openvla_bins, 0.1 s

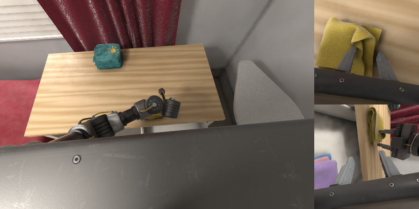R 68 186 694, -30 -62 72, -17 -71 -69, 53. L 17 16 792, -20 -1 98, 98 -5 20, 46. Base. Camera 1616, 0 -40 -91

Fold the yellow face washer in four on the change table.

128 128 128 128 128 128 123 130 128 128 128 132 127 116 128 128 128
